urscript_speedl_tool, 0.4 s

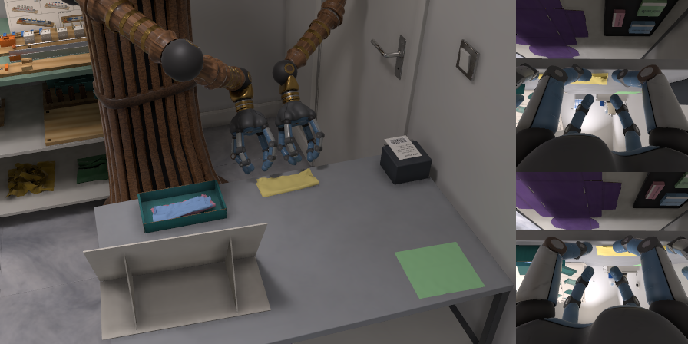R -10 1252 1597, 21 68 -70, 81 -52 -27, 56, tips 0 -38 179, 41 -1 179, 0 37 179, -37 0 179. L 139 1252 1642, 21 68 -70, 54 52 66, 56, tips 0 38 179, 39 0 179, 0 -37 179, -37 0 179. Base. Camera 1296, 0 62 78, 100 1 0

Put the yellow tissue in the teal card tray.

speedl(in_tool([-0.026, 0.021, -0.005, 0.60, 0.59, 0.00]), a=5) # right
rq_move(183) # right
set_thumb([0.000, 0.000, 0.000]) # right
set_index([-0.003, 0.001, 0.001]) # right
set_middle([0.000, 0.000, 0.000]) # right
set_ring([0.000, 0.000, 0.000]) # right
speedl(in_tool([-0.024, -0.021, -0.003, -0.59, 0.59, 0.01]), a=5) # left
rq_move(183) # left
set_thumb([0.000, -0.003, 0.000]) # left
set_index([0.000, 0.000, 0.000]) # left
set_middle([0.000, 0.000, 0.000]) # left
set_ring([0.000, 0.000, 0.000]) # left
set_base([0.000, 0.000, 0.000])
